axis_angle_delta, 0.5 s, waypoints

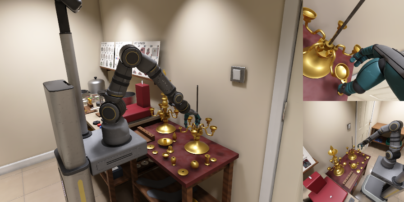R 471 -96 217, 4 6 -100, 98 -22 2, 52, tips 12 7 105, 21 72 106, 5 71 105. Base. Camera -271 -860 704, 51 80 -31, 83 -55 -6

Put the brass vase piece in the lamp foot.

position: -11.2 1.3 -11.5; rotation: 0.76 -0.02 0.65 18.3; gripper: 5.2; thumb: 0.0 0.0 0.0; index: 0.0 0.0 0.0; middle: 0.0 0.1 0.0
